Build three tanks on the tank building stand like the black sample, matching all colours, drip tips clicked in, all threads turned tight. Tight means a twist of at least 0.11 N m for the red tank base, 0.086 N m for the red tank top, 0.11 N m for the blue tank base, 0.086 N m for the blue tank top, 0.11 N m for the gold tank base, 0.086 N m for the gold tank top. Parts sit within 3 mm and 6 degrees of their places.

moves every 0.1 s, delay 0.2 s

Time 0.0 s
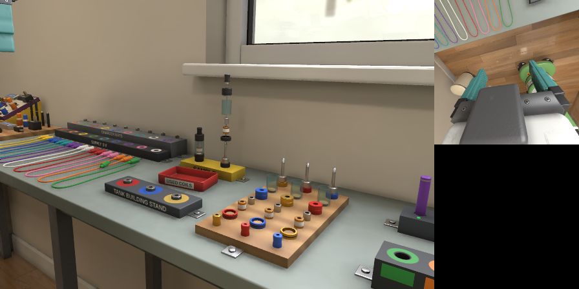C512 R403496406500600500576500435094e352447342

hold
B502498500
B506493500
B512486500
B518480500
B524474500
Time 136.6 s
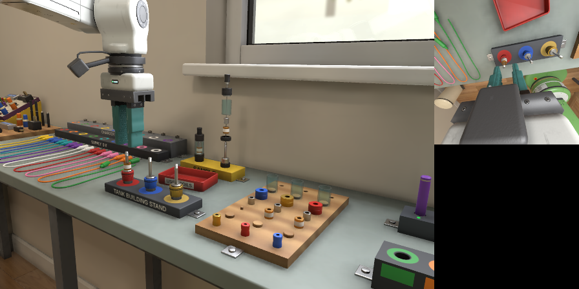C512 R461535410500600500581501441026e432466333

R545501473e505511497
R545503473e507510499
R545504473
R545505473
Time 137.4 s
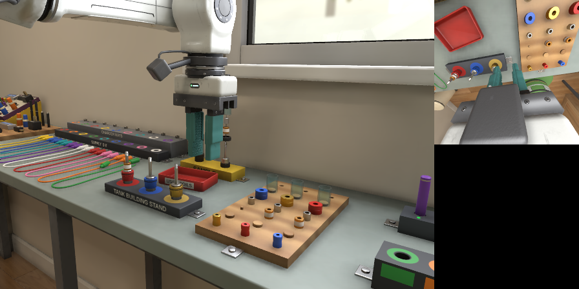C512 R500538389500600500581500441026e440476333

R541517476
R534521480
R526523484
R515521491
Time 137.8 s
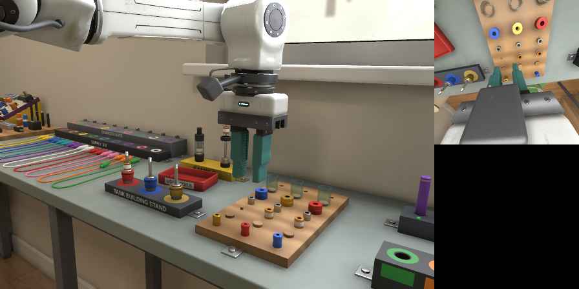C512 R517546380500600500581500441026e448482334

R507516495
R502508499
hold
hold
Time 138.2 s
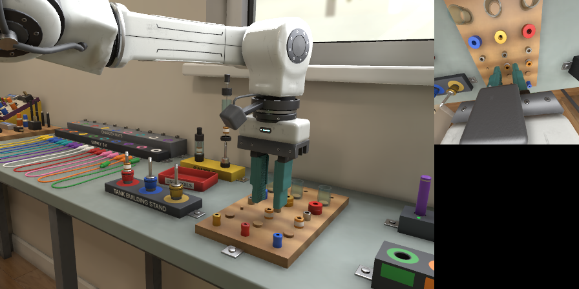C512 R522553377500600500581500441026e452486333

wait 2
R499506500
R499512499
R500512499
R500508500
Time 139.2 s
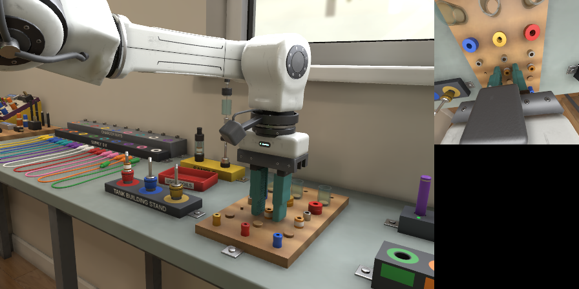C512 R521557377500600500581500441026e453487332

hold
hold
hold
hold
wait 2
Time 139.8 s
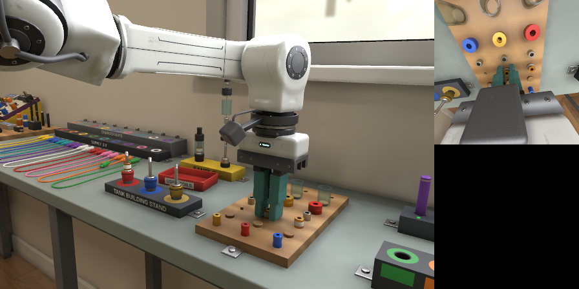C512 R521557377500600500581500441013e453487332

R500499500500500500497
R500499500500500500497
R500500500500500500497
R500500500500500500497
R500500500500500500497
R500499500500500500497
R500500499500500500497
R500500499500500500506
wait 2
R500489500
R499478501
R491469505e489486507
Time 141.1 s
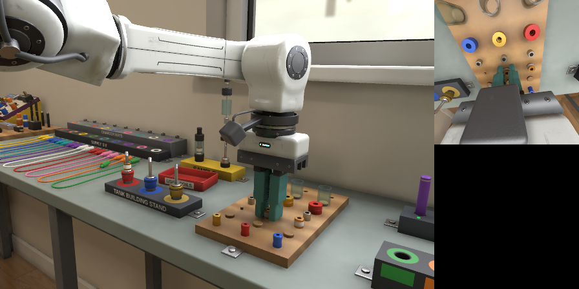C512 R521557377500600500581500441013e452487333

R482466510e483482506
R471469516e479482502
R463477520e478484498
R458484523e478485495
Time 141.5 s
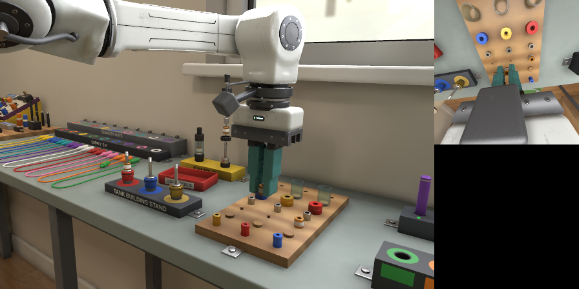C512 R516544380500600500581500441013e446481334

R457489523e479486494
R456492524e481487494
R455494524e483488495
R455497524e486489495
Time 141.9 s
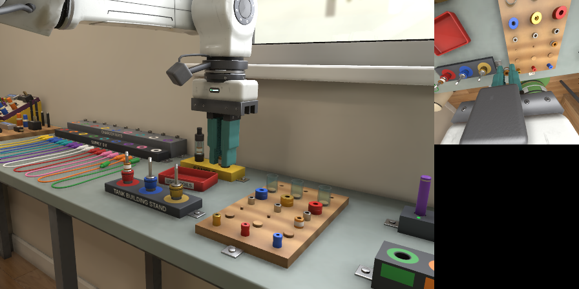C512 R498538389500600500581500441013e437475332

R456500523e488490496
R461502521
R466503518
R476505513
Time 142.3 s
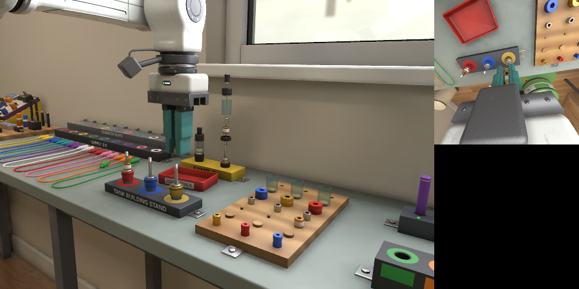C512 R479537398500600499581500441013e433471330

R486506508
R494504503
hold
hold
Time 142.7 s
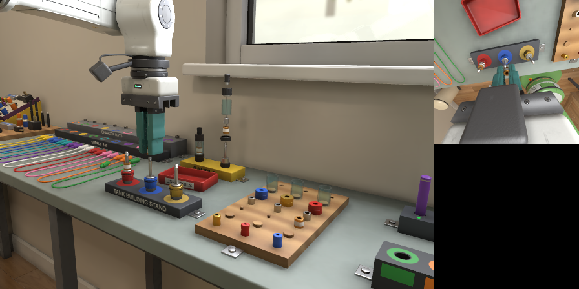C512 R470539402500600500581500441013e432470330

hold
R501501500
R501502501
R501503501
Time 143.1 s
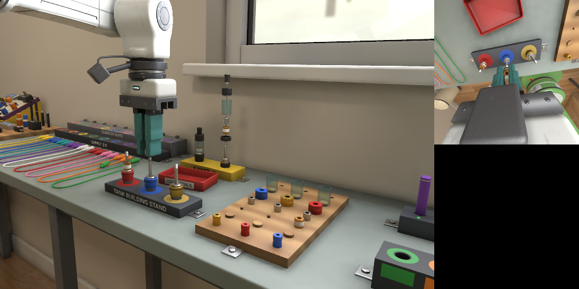C512 R470540402500600500581500441013e432470330

R500503500
hold
R500502500
hold
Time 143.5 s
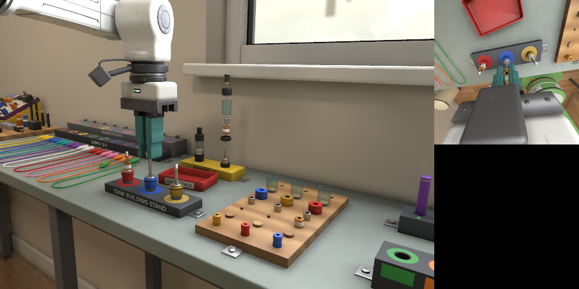C512 R470541402500600500581500441013e433471330

hold
hold
R500505499
R500511499
R500517500
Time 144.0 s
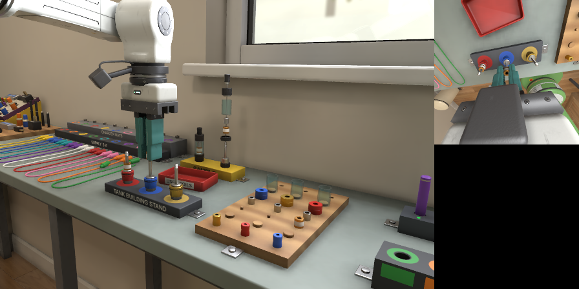C512 R470541403500600500581500441013e433471330

R500518500
R500514500
R500508500
hold
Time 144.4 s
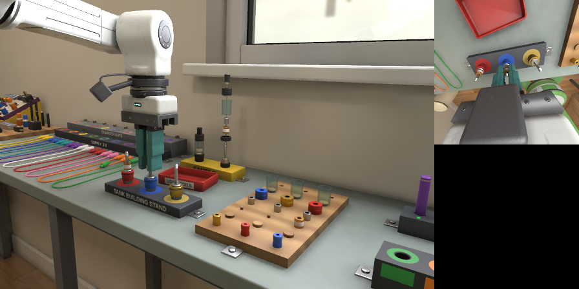C512 R470548402500600500581500441013e435474329

hold
hold
R500501499500499500513
hold
R500501499500500500500
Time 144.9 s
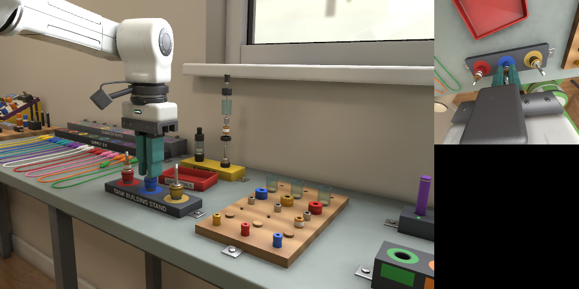C512 R470550403500600500581500441013e435475329

hold
R499499500
hold
hold
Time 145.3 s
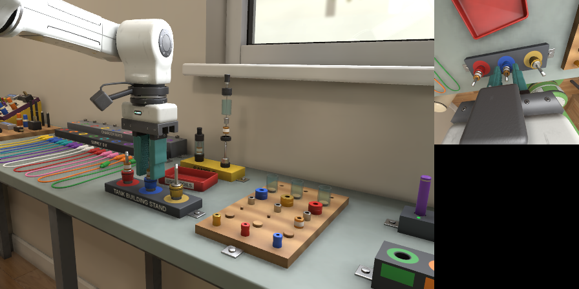C512 R470550402500600500581500441026e435475329

hold
R500488500
R501476499e492488502
R506466497e490484503
R513465493
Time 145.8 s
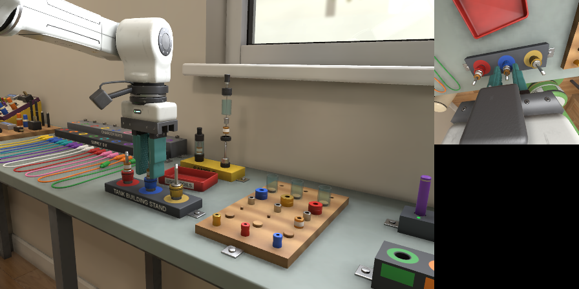C512 R470547402500600500581500441026e434473329

R528476484
R541491476
R549500472
R550503471e514510505
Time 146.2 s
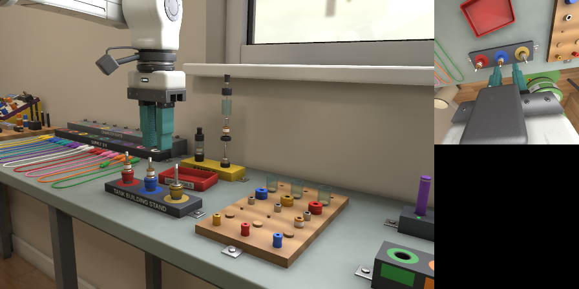C512 R478535398500600500581500441026e433471330

R549504471e515510506
R549506471e519512507
R549508471
R549510472
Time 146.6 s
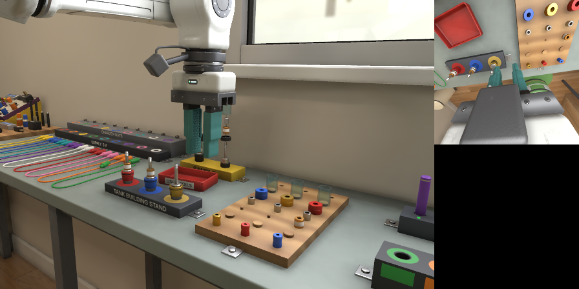C512 R500537387500600500581500441026e439476332

R547514473
R545518473
R539522477
R530524483e521513501
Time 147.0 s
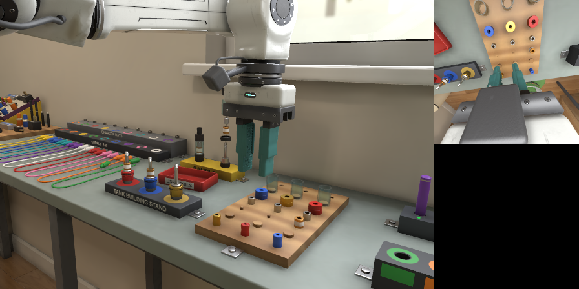C512 R520542376500600500581500441026e450483335

R517522490
R507517495
R502509499
hold
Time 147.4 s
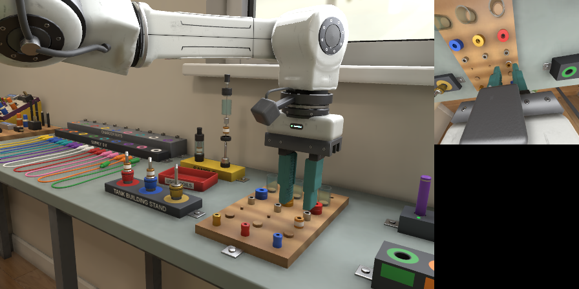C512 R531551370500600500581500441026e457487335

hold
hold
R499506500
R499511500
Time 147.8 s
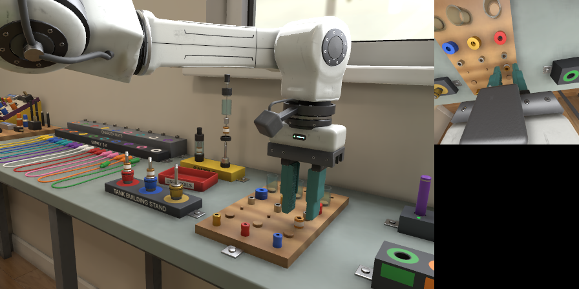C512 R532553370500600500581500441026e457488335

R500511499
R500507500
R500504500
hold
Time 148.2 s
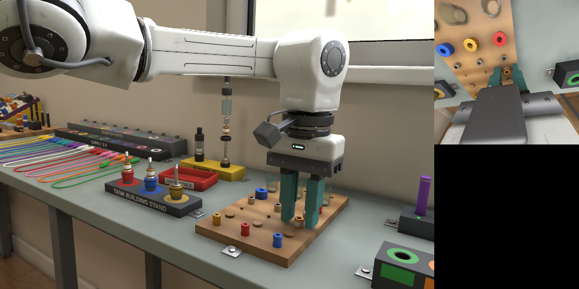C512 R532557370500600500581500441026e458489334

hold
R500500500500500500484
hold
hold
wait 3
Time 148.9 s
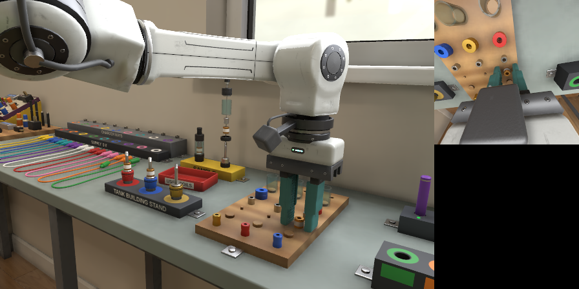C512 R532557370500600500581500441023e458489334

hold
hold
R500488500500500500497
R498476501500500500497
R488466506500500500497
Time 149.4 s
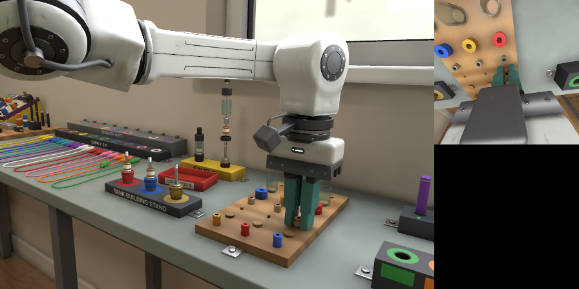C512 R532557370500600500581500441013e458489334

R477463512500500500497
R465468519500500500497e473480502
R457477522500500500497e470480498
R452485525500500500497
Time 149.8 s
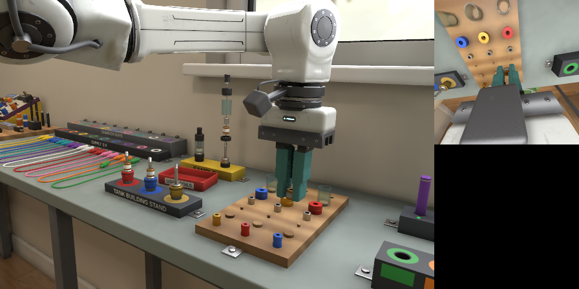C512 R525543373500600500581500441013e450483335

R450490526500500500506
R450494527
R451497526
R455501524
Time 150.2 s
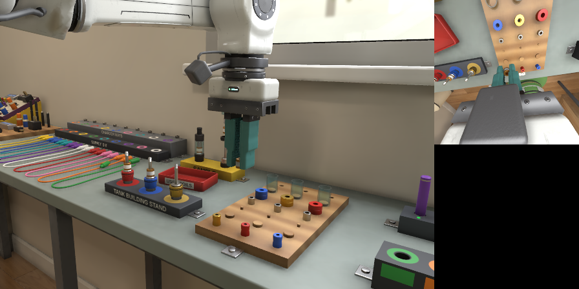C512 R504537383500600500581500441013e438476331

R461503520e487490495
R473505514
R484506509
R493505504
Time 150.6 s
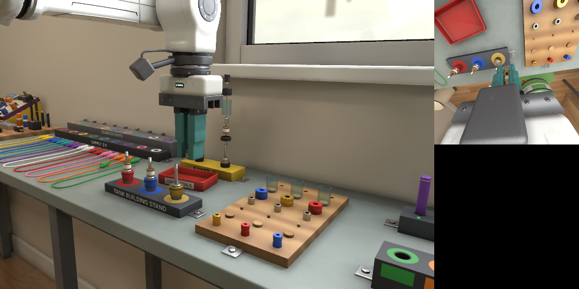C512 R486538392500600500581500441013e433473328

hold
hold
hold
R500501499
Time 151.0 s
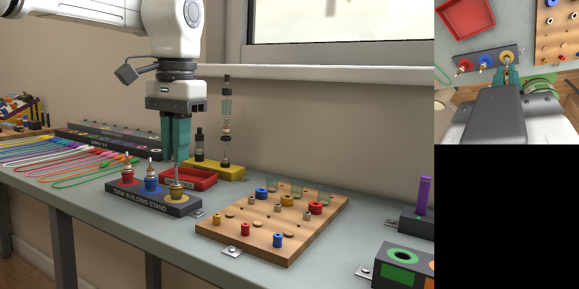C512 R483539393500600500581500441013e433473328

R500502499
R500503500
R500503500
R500502500
R500502500
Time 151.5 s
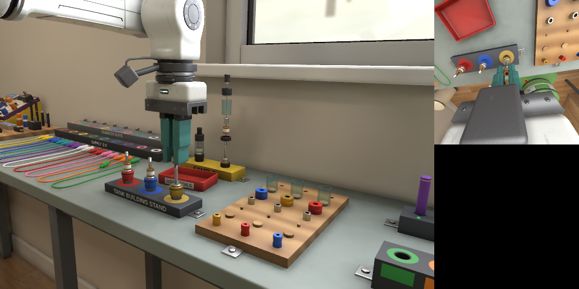C512 R483540393500600500581500441013e433474328

hold
hold
hold
R500505500
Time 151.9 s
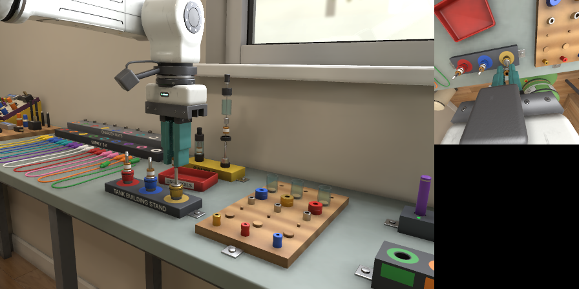C512 R483541393500600500581500441013e433474328

R500511500
R500517499
R500518499
R500514500
